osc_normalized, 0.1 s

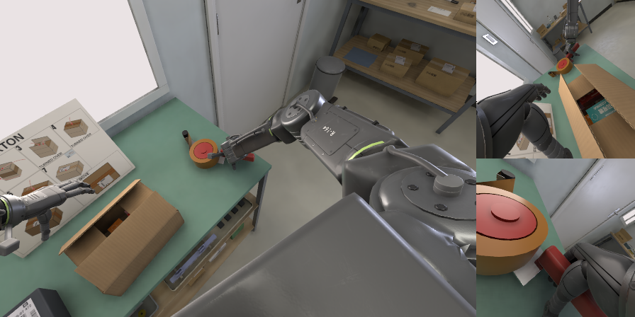R 567 -297 831, 1 0 -100, 83 -56 1, 38, tips 2 -19 96, 17 32 96, 4 31 94, -6 26 84, -19 37 87. L 503 196 1039, 0 0 -100, -51 86 0, 81, tips 13 27 94, 18 -105 94, 3 -106 95, -11 -106 92, -25 -102 74. Base. Head -32 56. Camera 115 -38 1576, 48 -30 -83, -53 -85 0

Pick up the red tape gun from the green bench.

[-0.001, -0.001, 0.017, -0.055, -0.075, 0.000, 0.44, 0.000, 0.000, 0.000, 0.000, 0.000, 0.000, 0.000, 0.000, 0.000, 0.000, 0.000, 0.000, 0.000, 0.000, 0.000, 0.000, 0.000, 0.000, 0.000, 0.000, 0.000, -1.00, 0.000, 0.000, 0.000, 0.000, 0.000, 0.000, 0.000, 0.000, 0.000, 0.000, 0.000, 0.000, 0.000, 0.000, 0.000, 0.000, 0.000, 0.000, 0.000, 0.000]
